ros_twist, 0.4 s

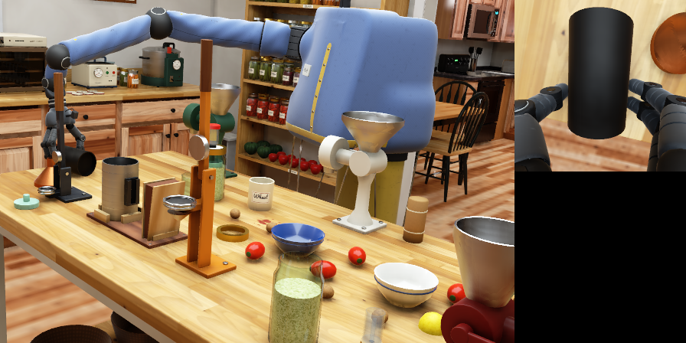R 947 -325 54, -14 22 -97, 85 53 0, 87, tips 0 -59 177, 15 50 178, -15 51 178. Base. Camera 1270 1816 591, -44 -86 -25, -90 43 8

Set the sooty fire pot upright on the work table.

twist: {linear: {x: 0.001, y: 0.001, z: 0.000}, angular: {x: 0.00, y: 0.00, z: 0.00}}
gripper: {position: 0.068}
thumb: {thumb_x: 0.000, thumb_y: 0.049, thumb_z: -0.005}
index: {index_x: 0.000, index_y: -0.040, index_z: -0.005}
middle: {middle_x: 0.000, middle_y: -0.038, middle_z: -0.005}
cmd_vel: {linear: {x: 0.000, y: 0.000}, angular: {z: 0.000}}
